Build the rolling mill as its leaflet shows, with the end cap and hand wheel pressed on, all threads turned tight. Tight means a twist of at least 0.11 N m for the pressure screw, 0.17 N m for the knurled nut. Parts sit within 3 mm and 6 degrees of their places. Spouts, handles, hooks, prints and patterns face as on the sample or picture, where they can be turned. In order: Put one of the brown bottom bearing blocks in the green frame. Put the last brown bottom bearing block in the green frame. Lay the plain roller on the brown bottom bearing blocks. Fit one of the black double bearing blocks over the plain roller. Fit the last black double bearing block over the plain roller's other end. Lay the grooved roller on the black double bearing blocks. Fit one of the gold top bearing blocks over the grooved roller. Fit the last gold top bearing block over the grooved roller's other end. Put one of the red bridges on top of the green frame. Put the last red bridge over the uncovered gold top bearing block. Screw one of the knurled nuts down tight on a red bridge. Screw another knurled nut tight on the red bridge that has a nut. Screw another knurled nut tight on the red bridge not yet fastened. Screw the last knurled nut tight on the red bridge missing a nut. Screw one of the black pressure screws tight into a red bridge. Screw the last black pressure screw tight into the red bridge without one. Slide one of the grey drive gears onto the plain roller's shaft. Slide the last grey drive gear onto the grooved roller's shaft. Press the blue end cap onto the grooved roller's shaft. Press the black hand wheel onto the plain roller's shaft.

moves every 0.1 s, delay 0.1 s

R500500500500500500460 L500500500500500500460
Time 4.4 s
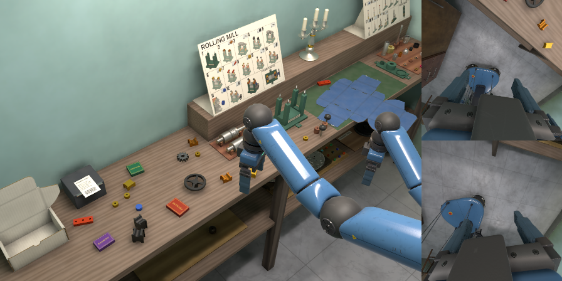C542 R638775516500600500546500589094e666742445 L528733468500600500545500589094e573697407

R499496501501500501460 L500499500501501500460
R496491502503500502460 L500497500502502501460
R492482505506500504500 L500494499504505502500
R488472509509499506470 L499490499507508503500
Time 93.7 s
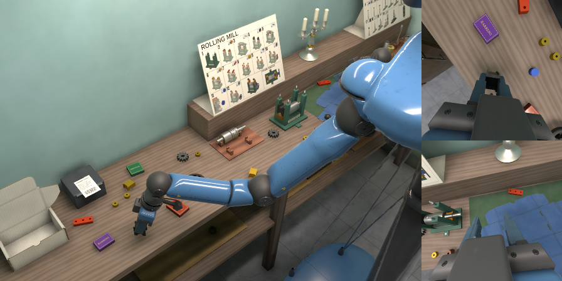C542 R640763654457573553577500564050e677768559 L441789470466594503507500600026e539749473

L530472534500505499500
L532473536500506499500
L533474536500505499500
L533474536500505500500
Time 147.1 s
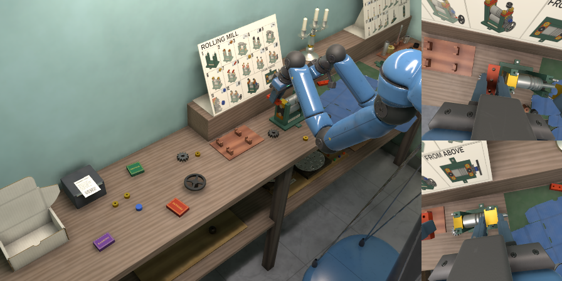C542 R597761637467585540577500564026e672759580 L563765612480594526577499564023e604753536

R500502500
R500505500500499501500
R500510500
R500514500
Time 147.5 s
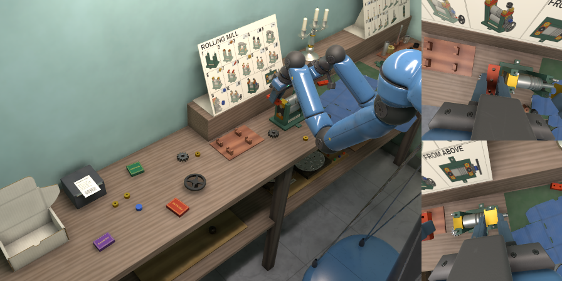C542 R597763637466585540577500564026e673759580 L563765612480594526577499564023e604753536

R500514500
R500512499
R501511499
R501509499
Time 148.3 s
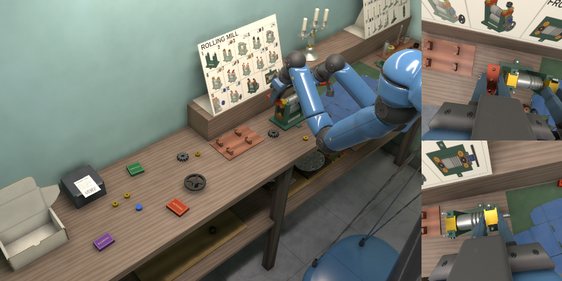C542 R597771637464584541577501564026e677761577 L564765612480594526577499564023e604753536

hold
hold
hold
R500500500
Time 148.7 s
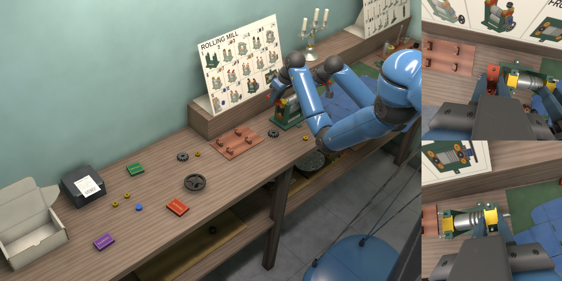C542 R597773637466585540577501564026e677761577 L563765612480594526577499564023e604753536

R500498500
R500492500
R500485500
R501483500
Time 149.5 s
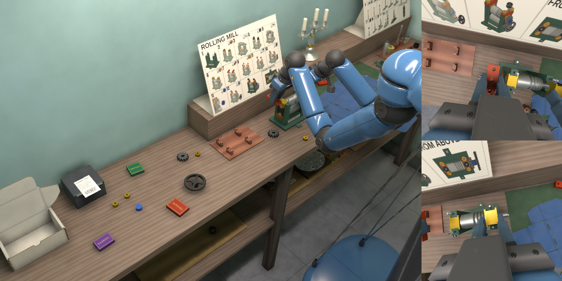C542 R597766636466585540577501564026e674760579 L563765612480594526577499564023e604753536

hold
hold
R504500502499500499500
R508500506498500498500
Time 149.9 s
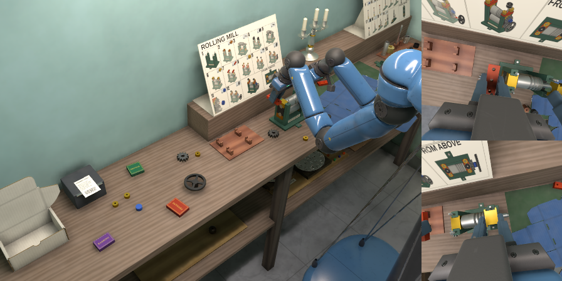C542 R597765637466585540577501564026e674760579 L563765612480594526577499564023e604753536

R512501512498500498500
R515502516497500497500
R517503519
R516504521
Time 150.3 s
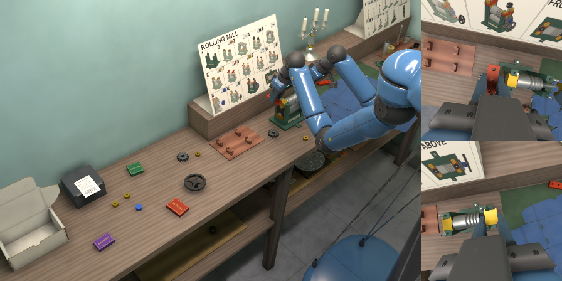C542 R602766641469588536577500564026e674759582 L563765612480594526577499564023e604753536

R515508518
R512512514
R507518507
R502523502
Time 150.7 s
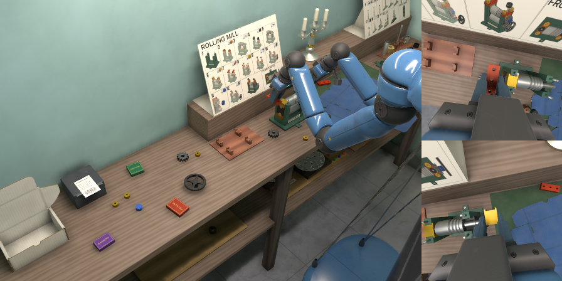C542 R608770650470588536577500564026e678760584 L563765612480594526577499564023e604753536

R500524499
R499520499
R498512497
R496504496
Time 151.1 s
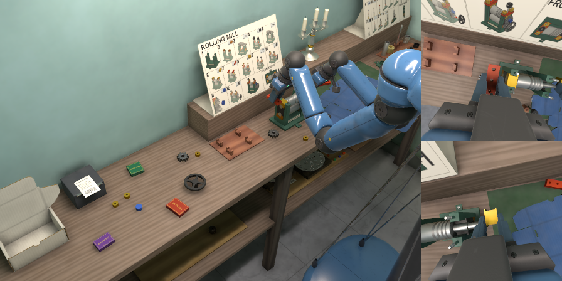C542 R609780650470588536577500564026e681762581 L563765612480594526577499564023e604753536

R496500496
R497499497
hold
hold
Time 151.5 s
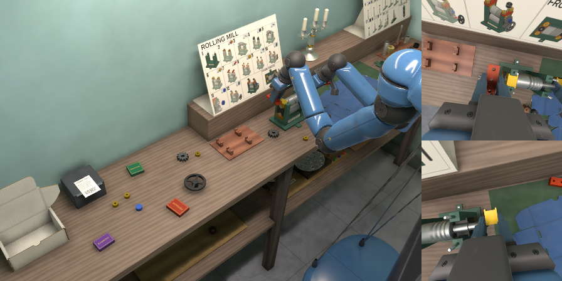C542 R607781649470588536577500564026e681762581 L564765612480594526577499564023e604753536

R501498501
R504495503
R505488503
R504481502
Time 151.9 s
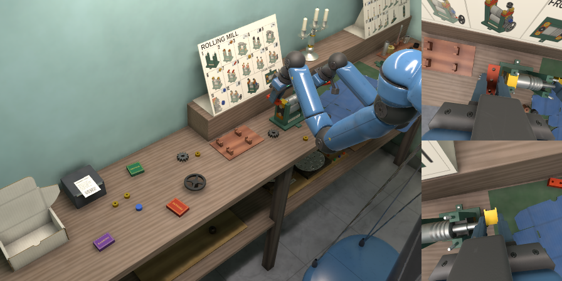C542 R608780650470588536577500564026e681762581 L563765612480594526577499564023e604753536

R502475501
R500474498
R495478493
R490484487
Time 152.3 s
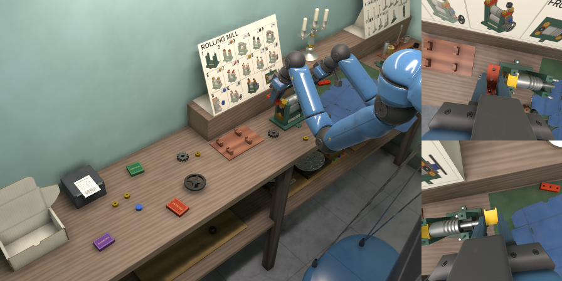C542 R608770650470588536577500564026e678760584 L563765612480594526577499564023e604753536

R486490482
R484494479
R483496480
R484497482
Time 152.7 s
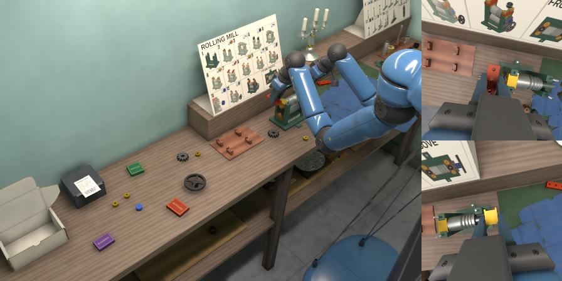C542 R602766642470588536577500564026e674759582 L563765612480594526577499564023e604753536

R488499487
R492499492
R496499496
hold
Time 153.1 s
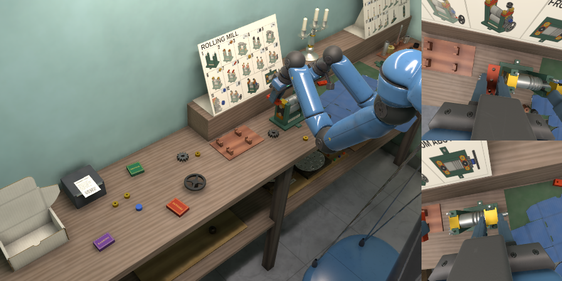C542 R597766637470588536577500564026e672758581 L563765612480594526577499564023e604753536

hold
R500501500
R500504500
R501507500
R501509500
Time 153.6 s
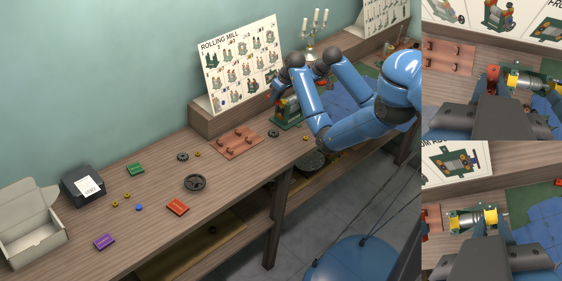C542 R597767637470588536577500564026e672758580 L563765612480594526577499564023e604753536

R501510499
R501509499
R501509500
R500508500
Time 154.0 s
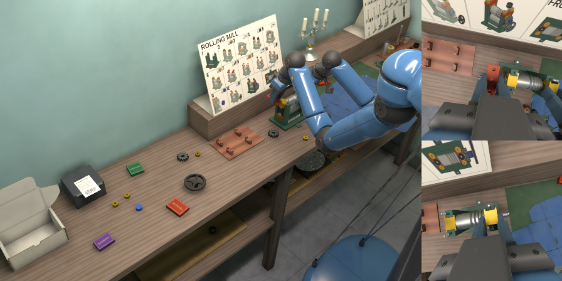C542 R597771637470588536577500564026e674760579 L563765612480594526577499564023e604753536

R500505500
R501502499
R501501499
hold
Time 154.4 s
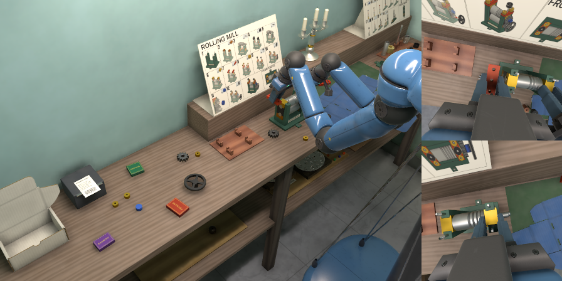C542 R597774637470588536577500564026e675760579 L563765612480594526577499564023e604753536

hold
hold
R500499500500500500514
hold
hold
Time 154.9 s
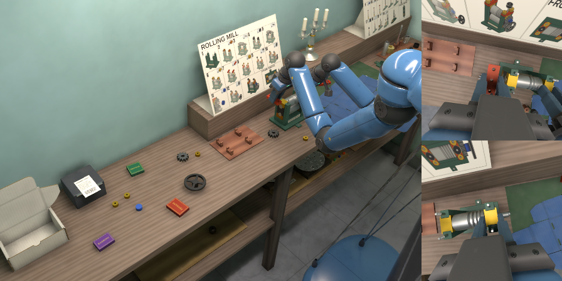C542 R597774637470588536577500564027e675760579 L563765612480594526577499564023e604753536

hold
R501498499 L502497501
R501495499 L505493503501500500500
R502490501 L510490507
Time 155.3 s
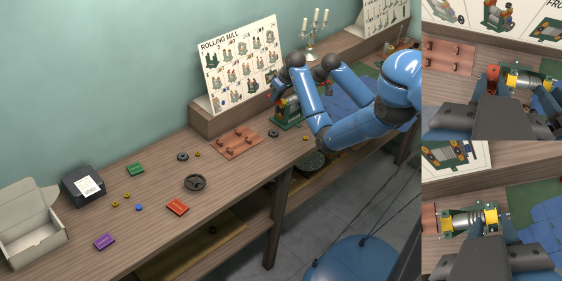C542 R597773637470588536577500564040e675760579 L564764612480594526577499564023e604753536

R503483505 L516490512
R507484512501500501500 L521494516499500500500
R513490520 L523501517498500500500
R520500529501500501500 L519506513498500499500
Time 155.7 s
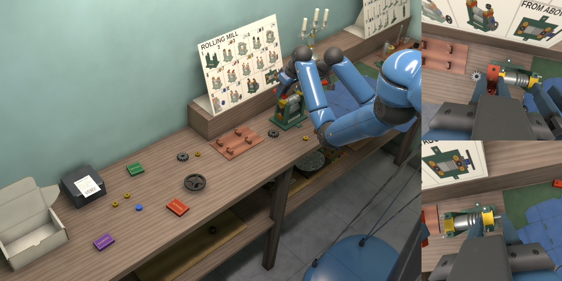C542 R599768640469588537577500564040e673759581 L571761618480595526577499564023e606751540

R524510536 L513507509498500499500
R526517540502500501500 L507506505
R527518541502500502500
R527518540502500502500
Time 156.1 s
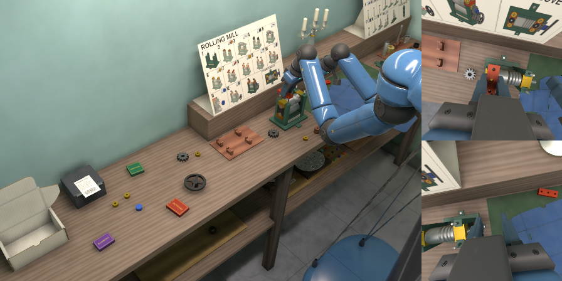C542 R610773657468587538577500564040e679760585 L576764622481595523577500564023e608750543

R527519540502500501500
R527519540502500501500
R527518541502500501500 L501499499499500500500
R527518541502500501500
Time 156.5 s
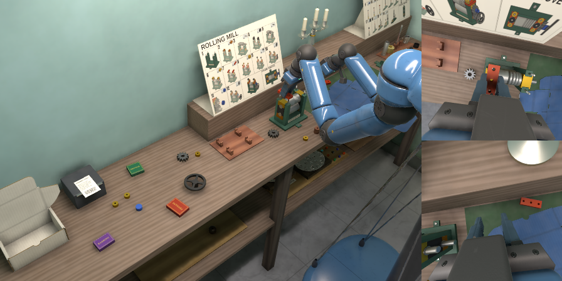C542 R622781675466585540576500564040e685760590 L576764621481595523577500564023e608750543

R527518541502501502500 L500499500
R525516538502501502500
R523514533502500501500
R518511527
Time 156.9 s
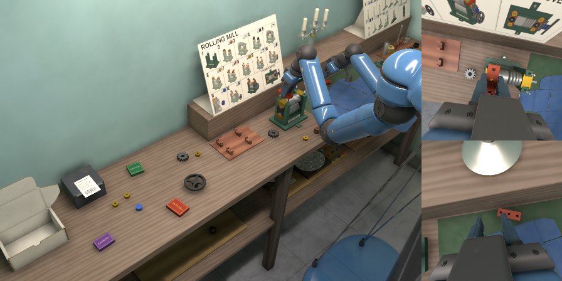C542 R634789693464583542577501564040e689758597 L576764621481596522577501564023e608749543

R512507518
R506503509
R502501503
hold
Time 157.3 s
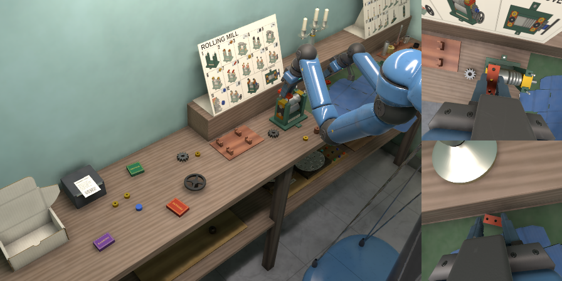C542 R638792700464583543577500564040e690756601 L576764622481596522577501564023e608749543

hold
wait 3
L499499500
hold
hold
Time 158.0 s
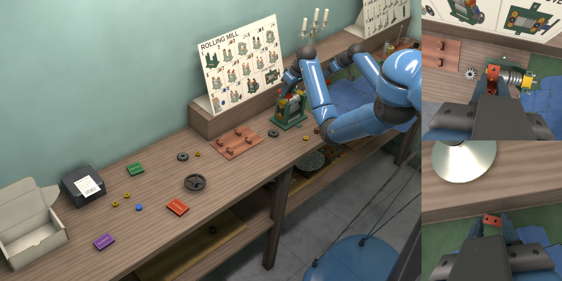C542 R638792700464583543577500564040e690756602 L576764622481595522577501564023e608749543

hold
L501501499
L500502499
L500503499
L500505499501500499500
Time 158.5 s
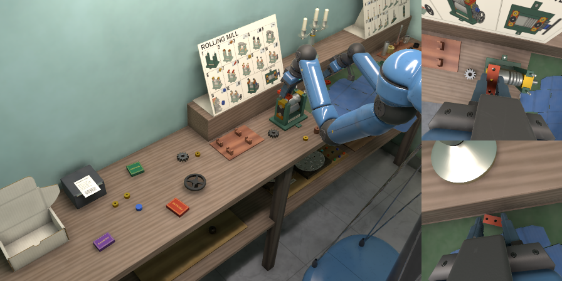C542 R638792700464583543577500564040e690756602 L576765621481595523577501564023e608750543

L500508499
L500510499500500500500
L500511499
L500510500
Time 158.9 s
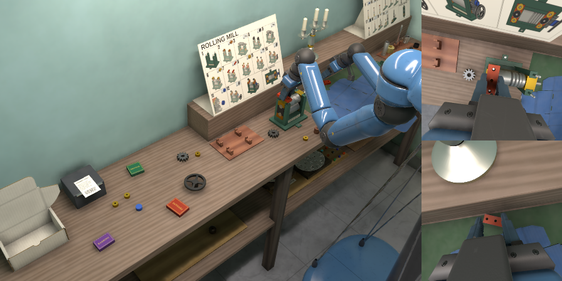C542 R638792700464583543577500564040e690756602 L576769621481596523577500564023e608751541

L500507500
L500504500
hold
hold
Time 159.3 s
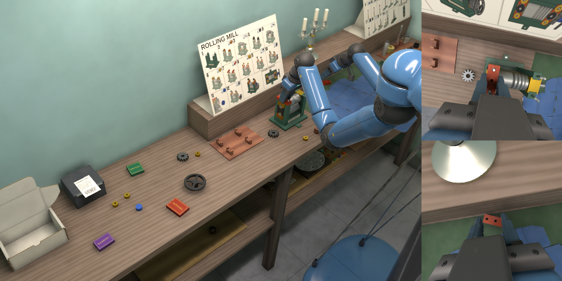C542 R638792700464583543577500564040e690756602 L576772621481596523577500564023e609752540

hold
L500501499500500500519
hold
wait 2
L500501500
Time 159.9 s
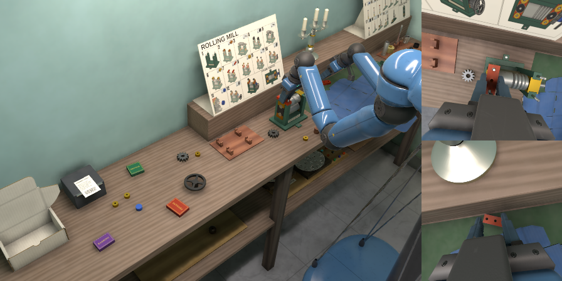C542 R638792700464583543577500564040e690756602 L576772621481596523577500564031e609752540

hold
L501498500
L501496500
L499491499
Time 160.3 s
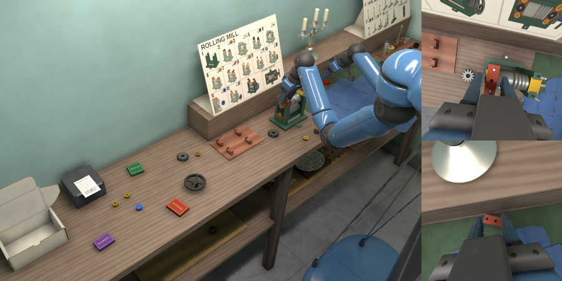C542 R638792700464583543577500564040e690756602 L576772621481596523577500564042e609752540

L497486497501500500500
L492484494
L486484489502500501500
L482487486503500501500
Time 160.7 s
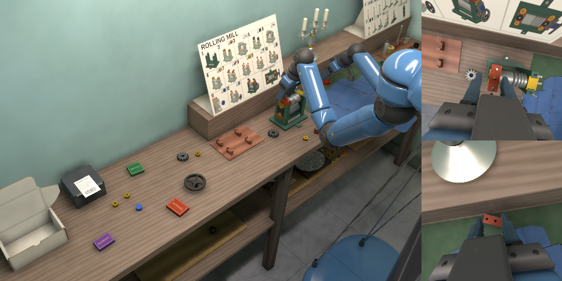C542 R638792700464583543577500564040e690756602 L573766619481595524577499564042e608751540

L480493483503500501500
L483496485502500501500
L488499490501500501500
L493500495501500501500
